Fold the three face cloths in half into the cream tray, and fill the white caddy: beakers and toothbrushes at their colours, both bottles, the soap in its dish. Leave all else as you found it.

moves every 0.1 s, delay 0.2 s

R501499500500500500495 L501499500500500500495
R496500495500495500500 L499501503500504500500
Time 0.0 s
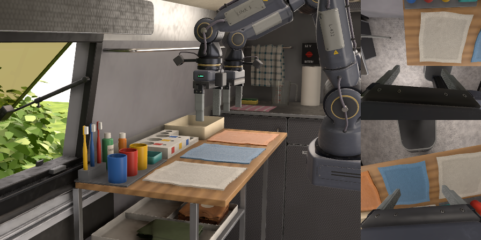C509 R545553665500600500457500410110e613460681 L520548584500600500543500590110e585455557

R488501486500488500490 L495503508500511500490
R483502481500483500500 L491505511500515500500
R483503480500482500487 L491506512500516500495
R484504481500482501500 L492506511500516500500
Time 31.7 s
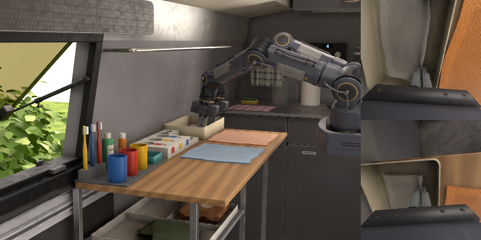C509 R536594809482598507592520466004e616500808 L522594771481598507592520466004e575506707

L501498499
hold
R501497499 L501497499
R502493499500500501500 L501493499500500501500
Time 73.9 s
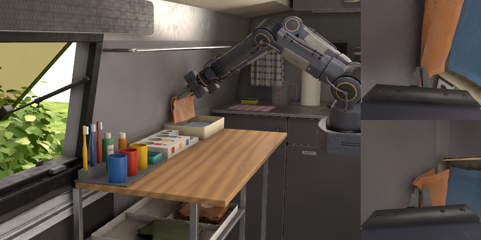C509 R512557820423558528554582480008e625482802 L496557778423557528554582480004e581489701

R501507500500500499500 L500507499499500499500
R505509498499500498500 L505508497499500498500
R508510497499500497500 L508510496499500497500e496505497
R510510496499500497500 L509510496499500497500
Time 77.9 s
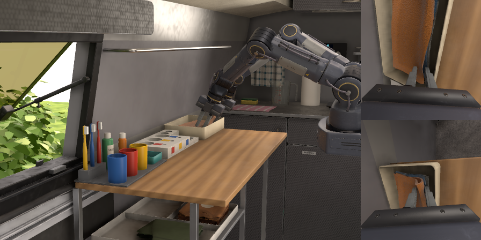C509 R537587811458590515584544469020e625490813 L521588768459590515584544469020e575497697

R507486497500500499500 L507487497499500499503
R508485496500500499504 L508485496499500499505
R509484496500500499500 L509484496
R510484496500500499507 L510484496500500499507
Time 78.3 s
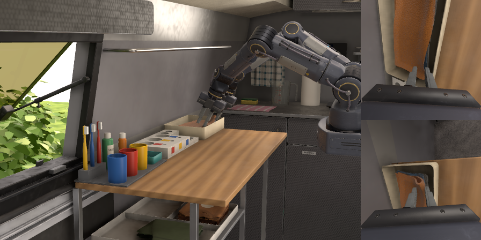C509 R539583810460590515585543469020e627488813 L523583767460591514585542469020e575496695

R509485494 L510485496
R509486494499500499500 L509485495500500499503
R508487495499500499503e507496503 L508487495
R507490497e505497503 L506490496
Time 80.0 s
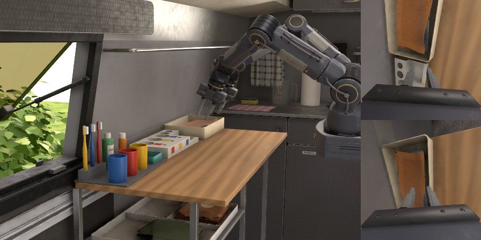C509 R537573789461591514586541468030e627481798 L521573746462591514586541469030e572488674

B503565500
B503563500
B503561500
B503554501
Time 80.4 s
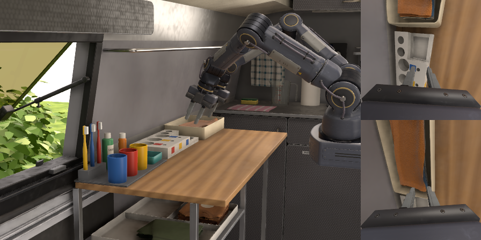C509 R525573763462591514586541468030e616481773 L509573720462591514586541469030e561488649

B503548501
B502536500
R502500502500500500500 B501526500
B501515500
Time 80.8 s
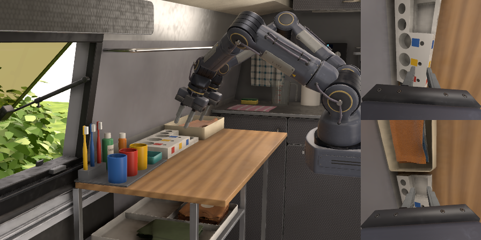C509 R516573741462591514586541469030e606481750 L500573698462591514586541469030e551488626

hold
R501499501
hold
hold
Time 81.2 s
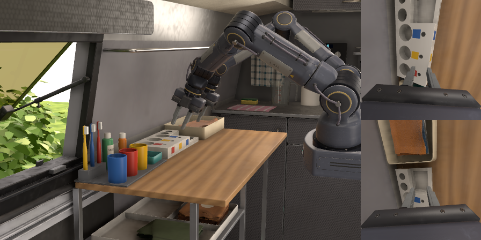C509 R514573737462591514586541469030e603481744 L498573694462591514586541469030e548488620

hold
hold
hold
R508498500499500499500 L500498490503495500503
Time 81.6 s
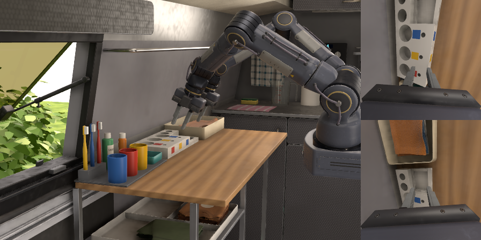C509 R514573737462591514586541469030e603481744 L498573694462591514586541469030e548488620

R515496501499500497500 L500497479507489501506
R520494501499500496500 L499495471508487501500
R522494501499500496500 L500495469508488500509
R525495502499500496500 L499496465508487500500
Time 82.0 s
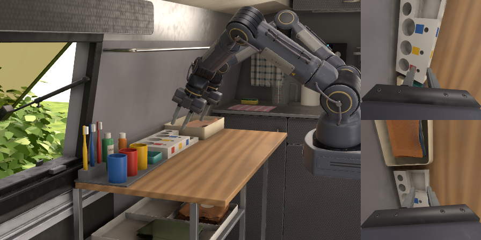C509 R518572737464592513587538468030e605480744 L498573688459590516588543480030e549485616

R526494502499500496500 L499496461508487501503
R528493503498501496500 L499495460508488501500
R529493503498501496500 L498495459508488501500
R529493503499500496500 L497495458508487501500e513490473
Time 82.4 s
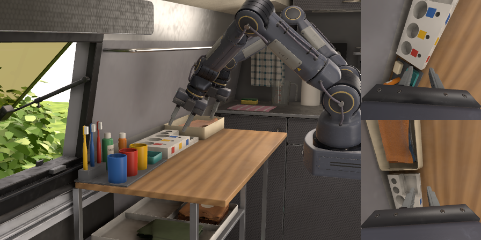C509 R527570738469594512589533468030e612475746 L497571675456588518589545500042e554478605

R529493503499500496500 L496495456508487500505
R528494502498500497500 L495496459508488500500
R528495503498500496500 L494496460508488501503
R527496504499500496500 L492497462508488501500
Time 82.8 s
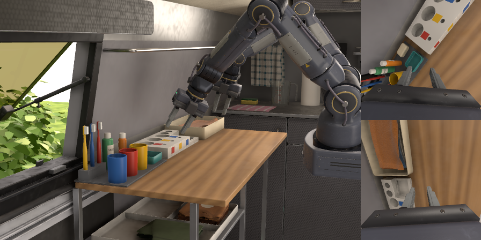C509 R541567740475596509590526466030e621471747 L495569654451585520586544526047e560473593

R526496503499500496500 L490498463508487500500
R524496504498500496500 L487499464508487500500
R524497504498500496500 L485500466509489500505
R525498505499500496500 L482502465510489500500
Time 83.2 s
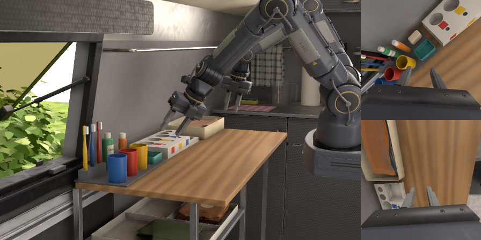C509 R552565741481598507592521466030e629467747 L491568638447582521579540547050e566470586

R524497505499500497500 L481503465510489500500
R525498505499500496500 L479504465510489500500
R525498505499500496500 L478504465510489500504
R524498505498500496500 L477505465510488499500
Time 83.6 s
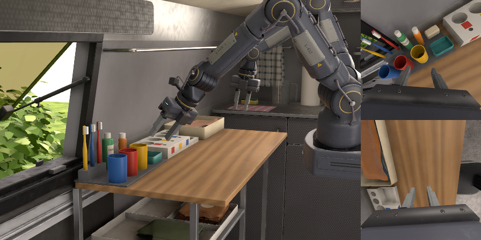C509 R561565743485599505593516465030e636464746 L484569625443579523571532563055e567472578

R523498505498500496500 L478506467510489499500
R522498506499500496500 L478506468510489500500
R521498505499500497500 L479505471509489500505
R520499505498500496500 L481504475509489500500
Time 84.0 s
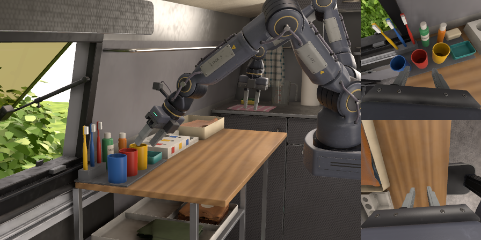C509 R572564746492600503593509465030e642462745 L472572608440576525557519580059e565480566

R518498504498500496500 L483504476510488500500
R514498503499500496500 L485503479510488500500
R512499502499500497500 L489502484509490500500
R508499502 L494501491506494500500
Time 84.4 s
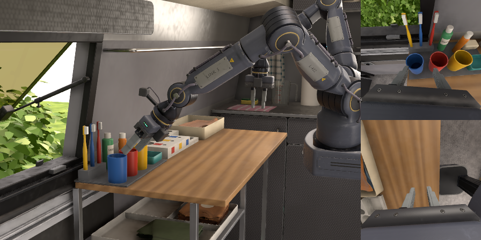C509 R580563747497600501594503465030e647461743 L464575597436573525543506590064e563489559

R504499501500500499500 L499499497502498500503
hold
hold
hold
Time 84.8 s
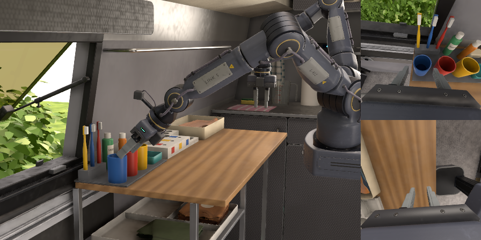C509 R583563748500600500594500465030e648460743 L461575593434571525536500593064e563492556

L501499500
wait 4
L501499501
hold
L501499501
hold
hold
L498503502500499501500
L495506505
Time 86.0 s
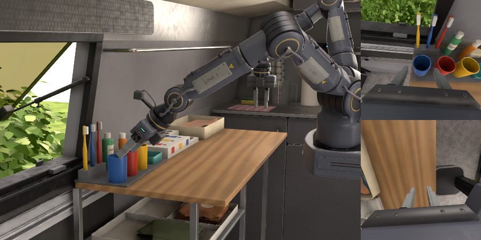C509 R583563748500600500594500465030e648460743 L461575593434571525536500593067e563492556

L493509506
L492509505
L492509504
L492509504
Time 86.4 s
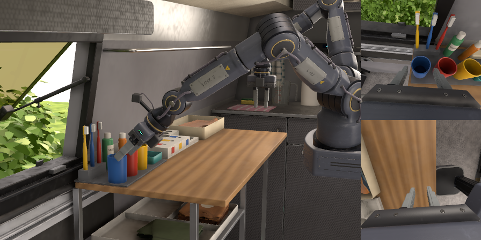C509 R583563748500600500594500465030e648460743 L459578595434571525535500594067e560494559

L492508503
L493507503
L494506503
L496505502
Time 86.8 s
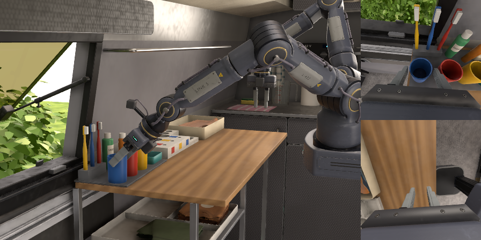C509 R583563748500600500594500465030e648460743 L455582597434571525535500594067e556498560

L498502501
hold
L501499500
hold
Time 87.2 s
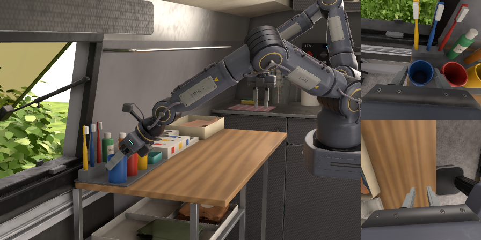C509 R583563748500600500594500465030e648460743 L453585598434571525535500594067e554501561

L501499500500500500496
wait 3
L501499500500500500496
hold
L501499500500500500496
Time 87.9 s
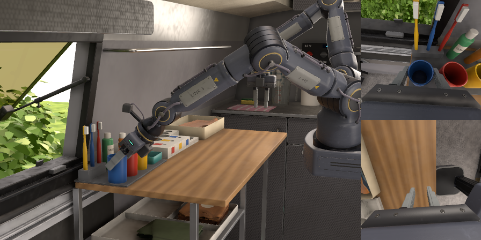C509 R583563748500600500594500465030e648460743 L453585598434571525535500594063e554501561

hold
L501499500500500501496
hold
L501499500500500500500
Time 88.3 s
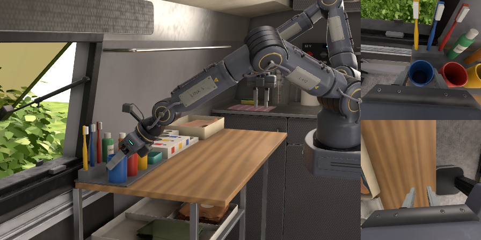C509 R583563748500600500594500465030e648460743 L453585598434571525535500594057e554501561

hold
hold
L503494500e502499497
L504489499
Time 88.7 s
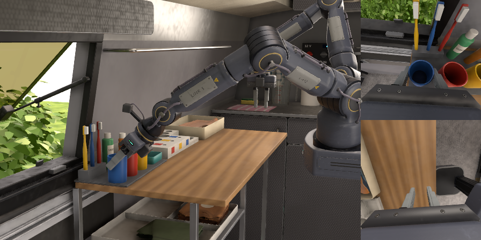C509 R583563748500600500594500465030e648460743 L453585598433570525535500594056e554501561

L505486498
L507486498
L513486497
L521488497500500499500
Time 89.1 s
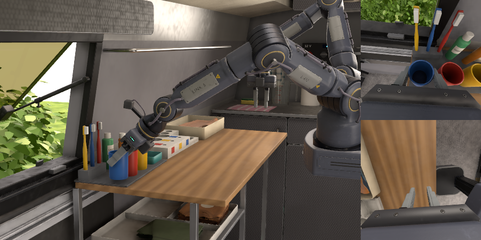C509 R583563748500600500594500465030e647460743 L454582597433570525535500594056e556499560

L528488497
L531489498
L528491501
L522493506
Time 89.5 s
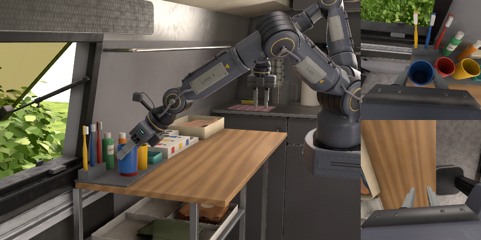C509 R583563748500600500594500465030e647460743 L462576596434571525535500594056e562491559

L515495514
L511496521
L512497529
L514497536
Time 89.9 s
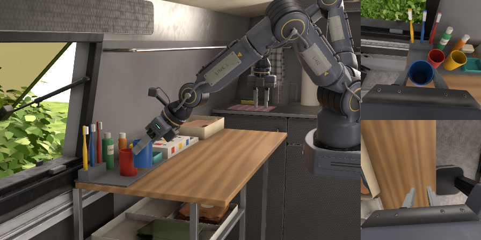C509 R583563748500600500594500465030e647460743 L472573599434571525535500594056e566481562

L516496541
L518497544
L518497546
L518497546
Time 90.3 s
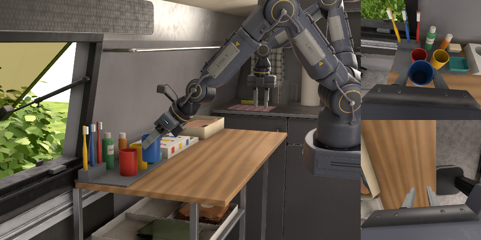C509 R583563748500600500594500465030e647460743 L477573614434571525535499594056e564472582

L518497545
L517498544
L515499542
L513499541
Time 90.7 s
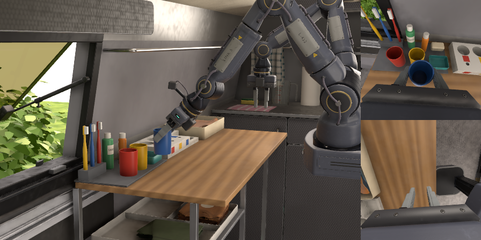C509 R583563748500600500594500465030e647460743 L485572634434571525535500594056e567466606

L510499543
L507499543
L505499545
L504498545
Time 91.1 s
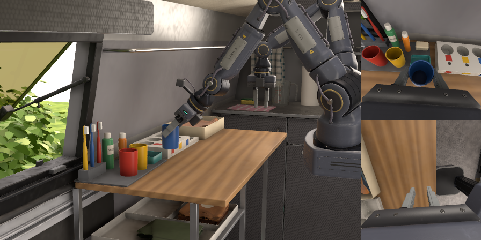C509 R583563748500600500594500465030e647460743 L490571652434571525535500594056e571465626

L502498545
L500499546
L499499543
L498499542
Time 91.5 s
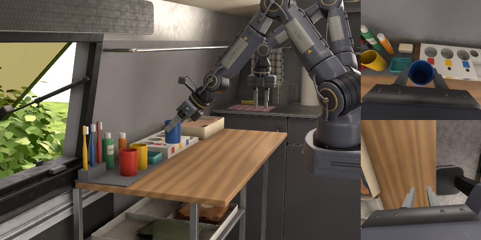C509 R583563748500600500594500465030e647460743 L491571673434571525535500594056e577469643

L497499539
L496499538
L495499534
L495499530
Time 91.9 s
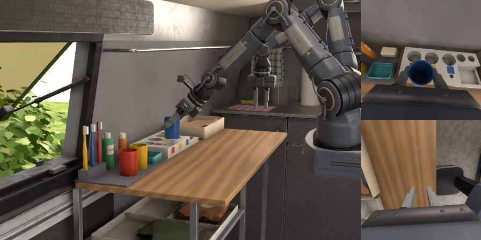C509 R583563748500600500594500465030e647460743 L490571692434571525535500594056e582475656

L495499526
L494500524
L493502523
L492503522
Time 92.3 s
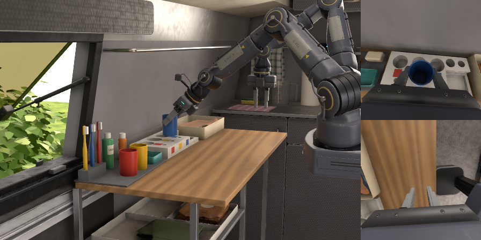C509 R583563748500600500594500465030e648460743 L488571706434571525535500594056e584483664

L491503520
L491503519
L492503518
L493502516
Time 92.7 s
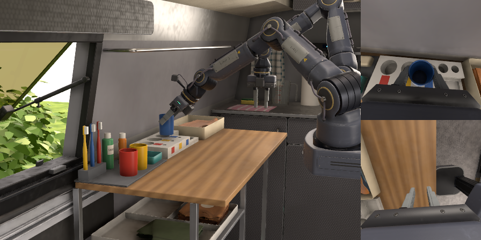C509 R583563748500600500594500465030e648460743 L484573716434571525535500594056e582490669

L493502513
L495501510
L498500505
hold
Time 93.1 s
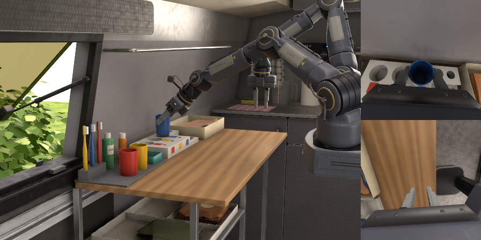C509 R583563748500600500594500465030e648460743 L480574724434571525535500594056e579498672

hold
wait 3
L500499498
L500499497
hold
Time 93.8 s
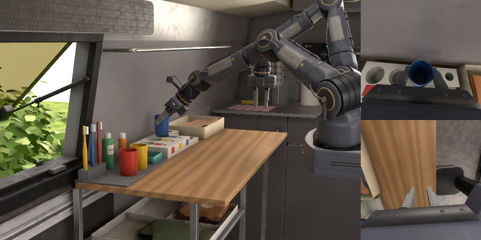C509 R583563748500600500594500465030e648460743 L480575726434571525535500594056e579499673

hold
hold
L501500500
L502501500
L502502499
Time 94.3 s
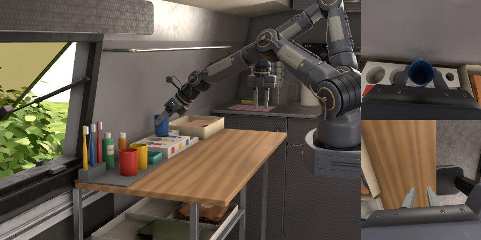C509 R583563748500600500594500465030e648460743 L480575725434571525535500594056e578499672

L502503499
L501504499
L501506499
L501508499
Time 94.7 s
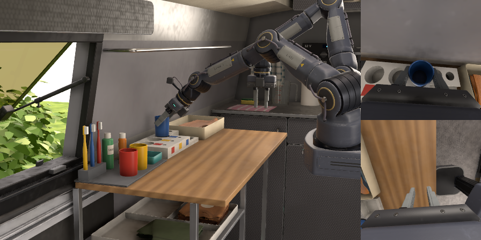C509 R583563748500600500594500465030e648460743 L480576725434571525535500594056e579500673

L500509499
L500508499
L501508499
L501507499
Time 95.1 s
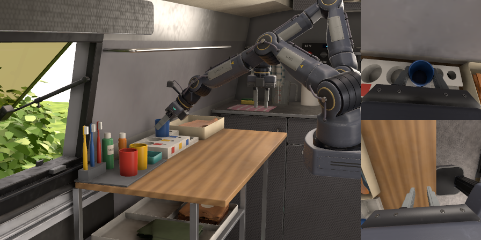C509 R583563748500600500594500465030e648460743 L480580726434571525535500594056e578502674

L501506498
L501505499
L501505499
L500504499
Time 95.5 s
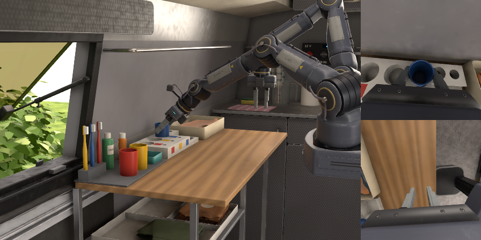C509 R583563748500600500594500465030e648460743 L480583725434571525535500594056e578504674

L500503499
hold
hold
L501501499500500500510
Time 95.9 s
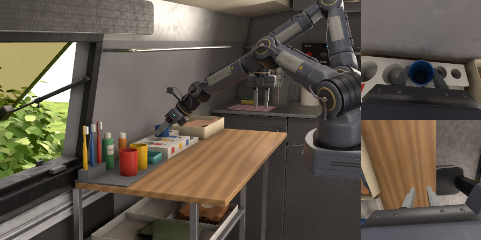C509 R583563748500600500594500465030e648460743 L480585726434571525535500594056e578506675

L501501499500500500508
hold
hold
R501499499
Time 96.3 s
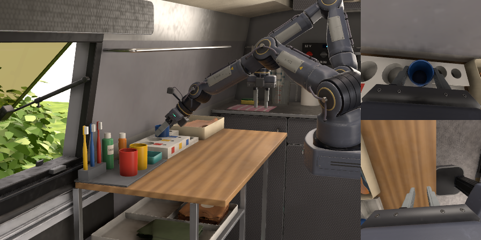C509 R583563748500600500594500465030e647460743 L480585726434571525535500594067e578506675

L501499498
hold
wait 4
L504493497
L509488496
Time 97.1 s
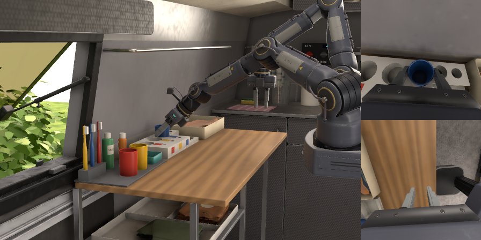C509 R583563748500600500594500465030e648460743 L480586726434571525535500594064e578506675

L512484495
L513484494
L515481493
L516480491
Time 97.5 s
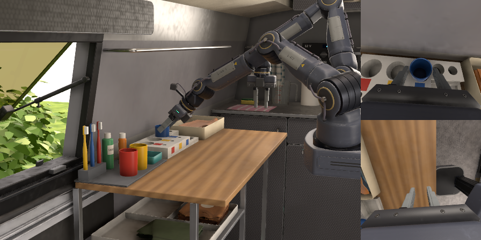C509 R583563748500600500594500465030e648460743 L484580724434571525535500594064e581501675

L516481490
L515485489
L513490485
L510494480
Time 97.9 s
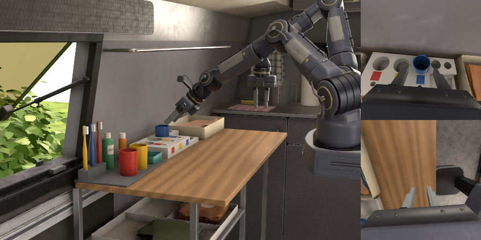C509 R583563748500600500594500465030e647460743 L491573721434571525535500594064e587492673

L507496474
L504496467
L501496461
L499497457
